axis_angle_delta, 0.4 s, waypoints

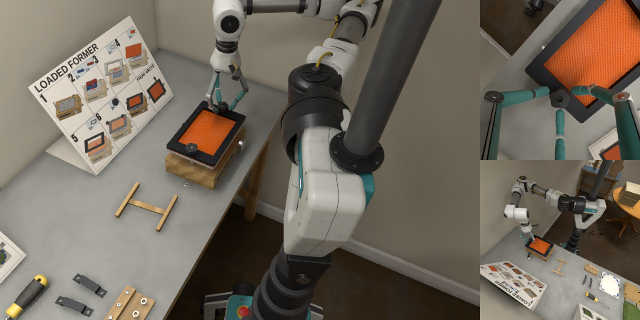R 235 -468 133, 0 0 -100, 100 -8 0, 41, tips 0 -27 199, 24 14 200, -23 14 199. Base. Camera 186 442 930, -2 -66 -75, -99 -7 9

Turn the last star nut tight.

position: -0.1 0.0 0.0; rotation: 0.01 0.01 -1.00 10.2; gripper: 3.2; thumb: 0.0 0.2 0.0; index: -0.4 -0.2 0.0; middle: 0.5 -0.4 0.1
